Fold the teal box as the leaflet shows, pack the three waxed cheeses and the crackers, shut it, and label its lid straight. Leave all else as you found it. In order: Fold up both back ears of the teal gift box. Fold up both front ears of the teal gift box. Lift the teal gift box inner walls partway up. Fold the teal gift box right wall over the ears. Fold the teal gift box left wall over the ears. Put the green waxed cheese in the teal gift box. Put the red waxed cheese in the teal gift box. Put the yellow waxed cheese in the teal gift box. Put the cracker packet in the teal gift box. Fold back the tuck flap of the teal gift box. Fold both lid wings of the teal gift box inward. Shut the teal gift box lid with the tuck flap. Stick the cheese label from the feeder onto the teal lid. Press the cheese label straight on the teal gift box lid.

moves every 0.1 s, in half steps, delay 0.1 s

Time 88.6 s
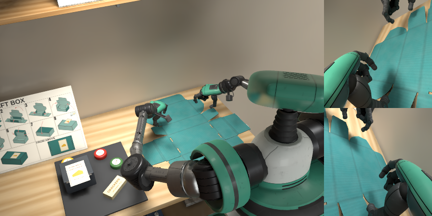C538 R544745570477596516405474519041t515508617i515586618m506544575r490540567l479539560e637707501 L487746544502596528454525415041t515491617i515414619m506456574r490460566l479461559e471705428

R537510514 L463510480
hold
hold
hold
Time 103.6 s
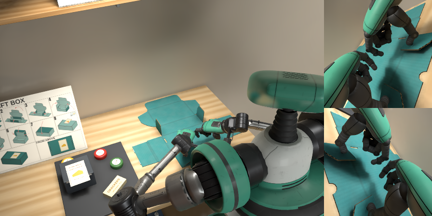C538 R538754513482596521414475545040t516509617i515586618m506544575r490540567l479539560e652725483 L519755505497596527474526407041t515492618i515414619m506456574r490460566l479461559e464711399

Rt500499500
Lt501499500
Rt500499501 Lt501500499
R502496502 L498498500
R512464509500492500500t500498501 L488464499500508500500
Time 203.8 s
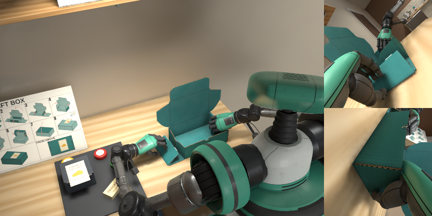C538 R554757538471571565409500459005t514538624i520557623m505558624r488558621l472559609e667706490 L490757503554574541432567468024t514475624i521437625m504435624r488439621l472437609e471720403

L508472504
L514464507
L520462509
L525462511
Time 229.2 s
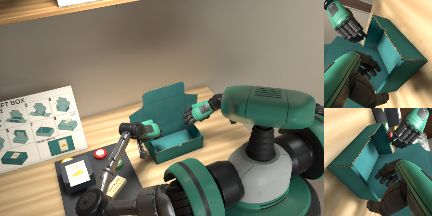C538 R527737528477585547410500457050t515515624i521581626m504578626r487578621l472580609e636700485 L476738503479586547410501457049t515486624i521420626m504422626r487425622l472419609e442703391

R500498500 Lr500496500
Rr500501500 L500498500
hold
Lt500502501i500496501m500498500r500501500
Lt500510501i501489501m501492500r500513496l501504500
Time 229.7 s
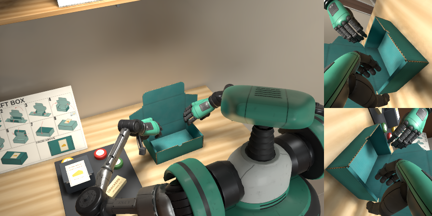C538 R527736528478586545410499457052t515513624i521580626m504580626r487581621l472583609e636699486 L476737503479587545410501457052t515487624i521420626m504420626r487419622l472417610e442702392

Lt500518500i502481499m502483500r501531479l504527492
Lt500521498i502481498m502479500r503537456l507542473
Lt500515498i501489499m502483500r503523454l504533457
Li501495498m501491499r501507471l502513462
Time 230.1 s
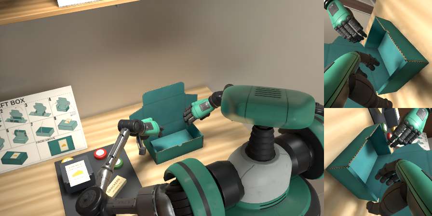C538 R527736528478586545410499457052t515513624i521580626m504580626r487581621l472583609e636699486 L476737503479587545410501457088t515505625i523400626m506403626r489453597l476448599e442702392

Li500498499l500502482
Lr500499497
Li500499500r500500498l501500498
Rt500497500i500504500m500502500r500499500
Rt500490501i501511501m500509501r501487496l500495500
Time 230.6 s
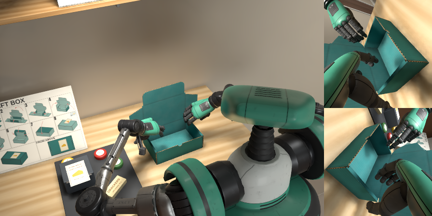C538 R527736528478586545410499457052t515513624i521580626m504580626r487581621l472583609e636699486 L476737503479587545410501457096t515512623i524394624m506394625r490459567l478461563e442702392

Rt500481500i502520500m501517501r501469480l503474493 Ll500500498
Rt500480499i502519499m502521500r502462456l506459474
Rt500485498m502517499r502477454l505467457
Ri501505498r501493470l502486462
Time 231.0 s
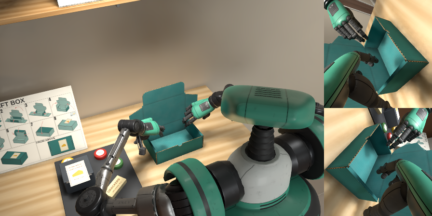C538 R527736528478586545410499457089t515495625i523601626m505597627r489547597l476553600e636699486 L476737503479587545410501457096t515512623i524394624m506394625r490460566l479461560e442702392

Rl501498481
Rr500501497l501500493
Rr500500498l501500496
Rl500500498
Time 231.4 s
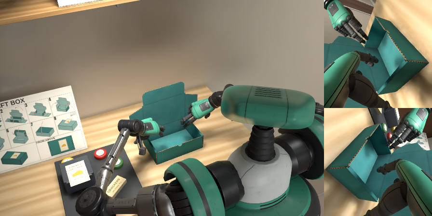C538 R527736528478586545410499457096t515488623i523602626m506606626r490540567l479539562e636699486 L476737503479587545410501457096t515512623i524394624m506394625r490460566l479461560e442702392

Rl500500499
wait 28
R537490512496500498500t500509502i500499500m500496500 L477494477500494498500t500497501i500508501m500504500
R573482526490500495500t500515502i500493500m500490500 L456488455498488496500t500491501i500509501m500510500
R594476533488500493500t500515501i500492500m500489500 L451486453496480494500t500489501i500507501m500511500
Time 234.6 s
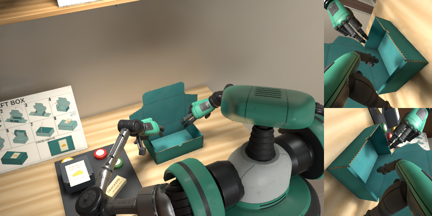C538 R529736529478587544410499457096t515490623i523600626m506605626r490540566l478539560e637698486 L475737502479587545410501456096t515511623i524397625m506395625r490460566l479461560e442701391

R594476531488498493500t500511500i501494499m500489500 L462492468495474490500t500494500i500505500m500505500
R594476533488498495500t500510500i501493499m500489500 L467498482493468488500t500500501i500502500
R594476535488500495500t500512500i500491500m500489500 L469502490493466486500t500494501i500505500m500504500r500500499l500500499
R594476533488500493500t500512500i500490500m500488500e531472488 L470502494493464486500t500498500i500501500m500502500r500499500l501500500
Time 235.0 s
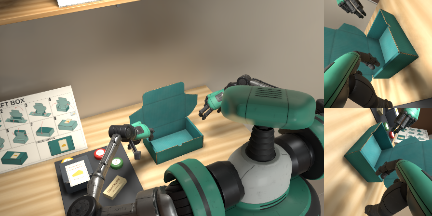C538 R548731535481591537410499456068t515507625i524590626m506590626r490540566l478539560e646694483 L466735494478590538420505441083t515503625i524406625m506404625r490460566l479461560e439698381

R586478529490500493500t500510500i500489500m500488500 L470502494493464486500t500498500i500502500m500502500r500500499
R555484519492500496500t500502500i500489500m500493500 L472502492493464488500t500490501i500506501m500506500r500500498l500499498
R522494507t500502500i500495500m500494500 L470502492495462488500t500501499i500499500m500499500r500500501l500499500
Rt500501499i500499499m500498499 L470504494495462486500i500497500r500500501l500500501
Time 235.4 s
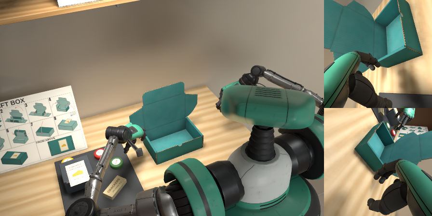C538 R565727541484594531410499456042t515519625i524576626m506576626r490540566l478539560e651689480 L460736493478594528438509422073t515497626i524409626m506408625r490460565l479461559e439697379

Rt500511498i499495499m500494498r500501498l500500498 L470504494493464486500
Rt500501500i500498500m500498500r500501500l501500500 L470502492493464486500m500499500
Rt500506499i500495500m500496500r500500499l501500499 L470500492493464488500
Rt500496501i500501500m500502501r500500501l500500501 L470502492493464488500
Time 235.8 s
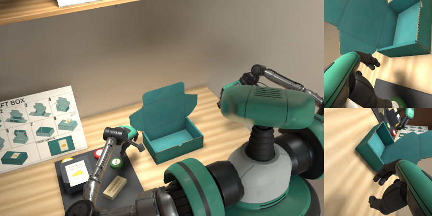C538 R565727541485594530410499456031t515525624i523571625m506571624r490541565l479539559e650689481 L454737491482597518462510408079t515500624i524407626m506406625r490460566l479461560e438697377

L470502492493464486500
Rr500500501 L468504492493462486500e498492498
L468502492495462488500
L468502494495464488500
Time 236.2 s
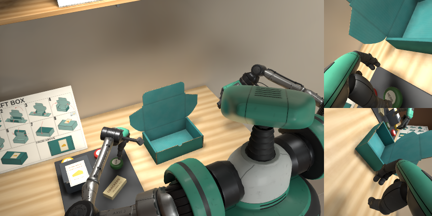C538 R565727541485594530410500456036t515522625i523572625m506573625r490540566l478539560e650689481 L448738489488599509488508401079t515500624i524407626m506406625r490460566l479461560e438696376

L470504492493464486500
L470502492493464486500
L470502494493466488500
L480500497496478492500
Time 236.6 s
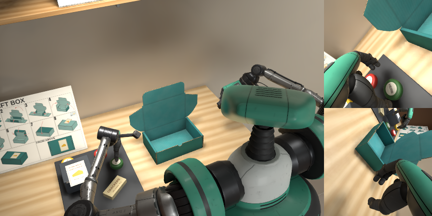C538 R565727541485594530410499456036t515521625i523572625m506573625r490540566l478539560e650689481 L442738487497600503514503401079t515500624i524407626m506406625r490460566l479461560e438696377

hold
hold
hold
L502530502
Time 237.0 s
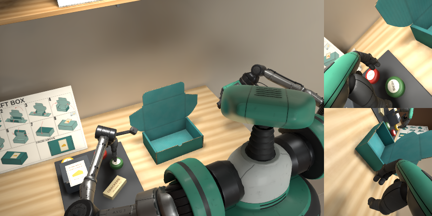C538 R565727541485594530410500456036t515521625i523572625m506573625r490540566l478539560e650689481 L440738487500600501524501403079t515500624i524407626m506406625r490460566l479461560e438696377

L504558504
L504572504
L504564504
L502554500
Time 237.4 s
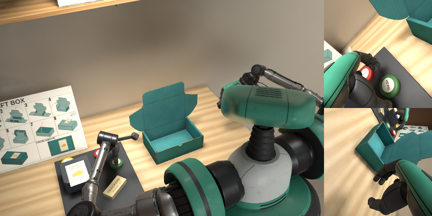C538 R565727541485594530410500456036t515521625i523572625m506573625r490540566l478539560e650689481 L440748487500600501524501403079t515500624i524407626m506406625r490460566l479461560e439699378

L500542500
L500524500
L500508500
hold
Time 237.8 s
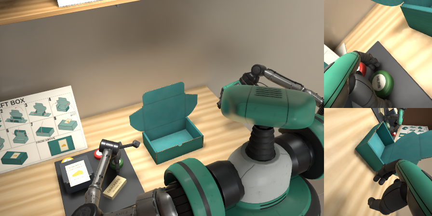C538 R565727541485594530410500456036t515521625i523572625m506573625r490540566l478539560e650689481 L441757487500600501524501403079t515500624i524407626m506406625r490460566l479461560e441702378

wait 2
Lt500496500i500501500m500503500
Lt500491500i500507500m500509500
Lt500487500i500511500m500512500
Lt500488500i500510500m500512500
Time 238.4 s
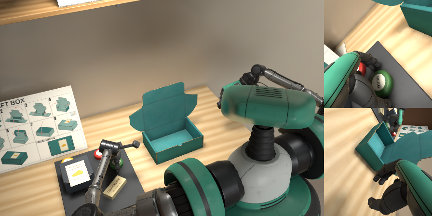C538 R565727541485594530410500456036t515521625i523572625m506573625r490540566l478539560e650689481 L440757487500600501524501403072t515496624i524409626m506410625r490460566l479461560e441702378

Lt500489500i500511500m500512500
Lt500502500i500510500m500505500
Lt500499500i500499500m500501500
Lt501490499i500499499m500502499r500500498l500500498
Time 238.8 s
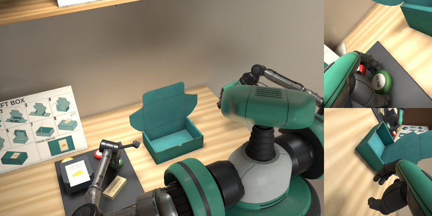C538 R565727541485594530410500456036t515521625i523572625m506573625r490540566l478539560e650689481 L440757487500600501524501403051t515488624i524422626m506422626r490460566l479461560e441702378

Lt501482498i499501499m500504498r500500497l501500497
Li499505499m500506498r500500497
Lt500485498i499509499m500511498r500500497l501499497
Li500510499r500500497
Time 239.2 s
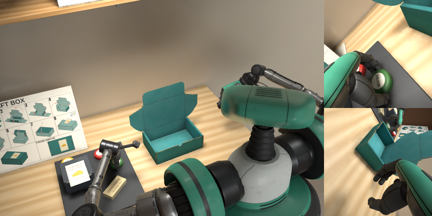C538 R565727541485594530410500456036t515521625i523572625m506573625r490540566l478539560e650689481 L440757487500600501524501403049t516484624i523420625m506420625r490460563l479461557e441702378

Lr500500497l500500498
Lt500484498i499508499r500500497l500500498
hold
L502492500r500499497l500499498
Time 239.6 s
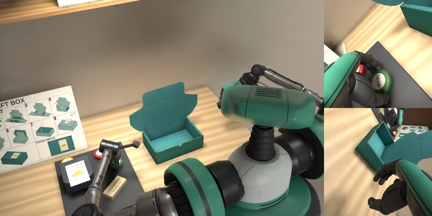C538 R565727541485594530410500456036t515521625i523572625m506573625r490540566l478539560e650689481 L440757487500600501524501403049t515485624i524422625m507421625r490460560l479460554e441702378

L506458500500502500500
L512418503500504500500
L530406506500510500500m499509498r500499499l500499499
L553424511500518500500
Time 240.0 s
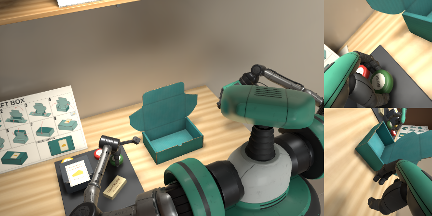C538 R565727541485594530410500456036t515521625i523572625m506573625r490540566l478539560e650689481 L441749488500600501523501403049t515485624i524422625m507422625r490459557l478459552e440700378

L577448518500526500500
L595464525498532500500t501484497m500509498r499499499l500500499e504502542
L606480532498532500500
L610488538500528500500
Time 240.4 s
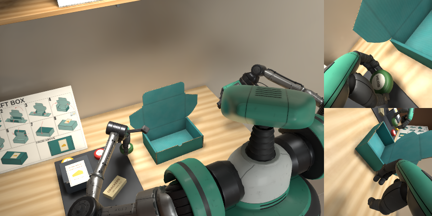C538 R565727541485594530410500456036t515521625i523572625m506573625r490540566l478539560e650689481 L456737491500600501506501400049t515485624i523422625m506422625r490458556l478458551e440699383

L607498548500520500500
L603504554500512500500
L601510560
L591512559
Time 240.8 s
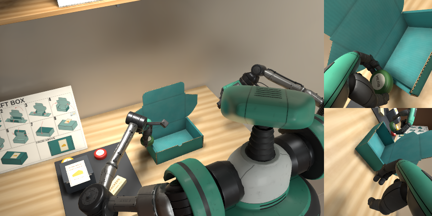C538 R565727541485594530410500456036t515521625i523572625m506573625r490540566l478539560e650689481 L478736501500600500491500400049t515485624i523422625m506422625r490458556l478458551e445703398

L560508539
hold
L500498500502500498500
hold
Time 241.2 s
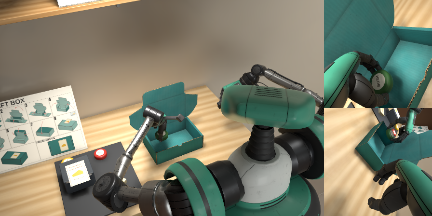C538 R565727541485594530410499456036t515521625i523572625m506573625r490540566l478539560e650689481 L491737509499600500490500400049t515485624i523422625m506422625r490458556l478458551e451706409

hold
L500532508500488500500
L499566516500478500500e516520503
L499586514500482500500e516526499
